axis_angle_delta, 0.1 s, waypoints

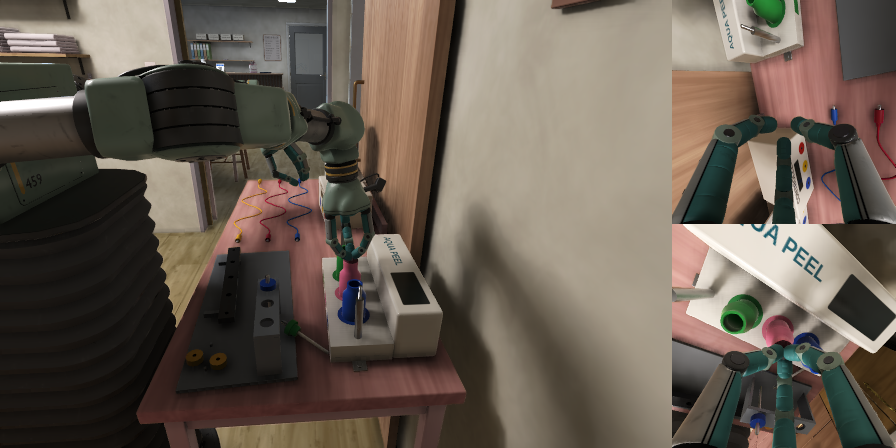R 613 3 136, 13 -6 -99, 4 -100 7, 1, tips 0 -8 146, 7 4 145, -8 6 146. L 510 292 200, 53 -21 -82, -82 -36 -44, 20, tips 0 18 146, 15 -9 146, -16 -9 147. Base. Camera 528 -599 475, 8 91 -42, 100 -8 2

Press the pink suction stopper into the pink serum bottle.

right position: -0.1 -0.1 -1.9; rotation: -0.65 0.76 0.01 0.4; gripper: 1.7; thumb: 0.0 2.0 -1.3; index: -2.3 -1.4 -1.8; middle: 2.4 -1.6 -1.9
left position: 0.1 0.0 -0.1; rotation: 0.86 0.29 0.41 0.2; gripper: 2.0; thumb: 0.0 0.0 0.0; index: 0.0 0.0 0.0; middle: 0.0 0.0 0.0
base: 0.0 0.0 0.0
